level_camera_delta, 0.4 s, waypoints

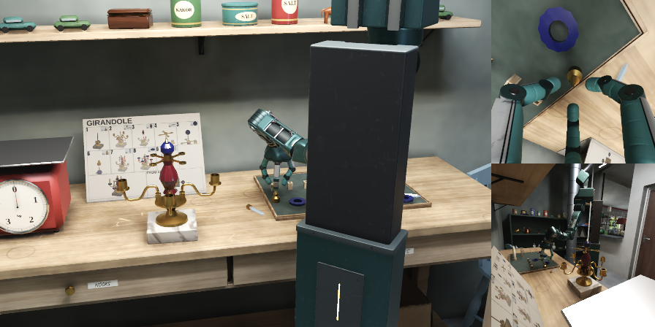R 96 679 1690, -4 99 10, -91 0 -41, 40, tips 0 -28 153, 24 14 152, -25 14 152. Base. Camera 761, 0 34 94, 100 1 0

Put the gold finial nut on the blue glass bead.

R499549500500501499501t500500500i500501500m499500500 B500500500
